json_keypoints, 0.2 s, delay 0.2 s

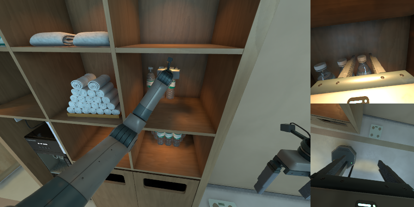R 383 -385 1204, 0 0 -100, 0 -100 0, 128. L 975 -26 1462, 99 -17 0, -17 -99 0, 53. Base. Head 6 29. Camera 147 6 1639, 87 9 -48, 10 -99 0
{"right": {"points": [383.2, -384.6, 1323.9, 383.1, -310.9, 1203.7, 382.9, -458.9, 1204.1]}, "left": {"points": [856.3, -5.8, 1461.8, 968.3, -62.5, 1461.8, 980.8, 9.8, 1461.8]}, "base": [0.0, 0.0, 0.000], "head": [0.101, 0.501]}

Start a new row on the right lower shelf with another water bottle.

{"right": {"points": [383.5, -384.7, 1323.8, 383.4, -311.1, 1203.6, 383.1, -459.1, 1204.0]}, "left": {"points": [857.7, -6.9, 1462.4, 972.5, -48.8, 1462.2, 979.8, -4.0, 1462.2]}}
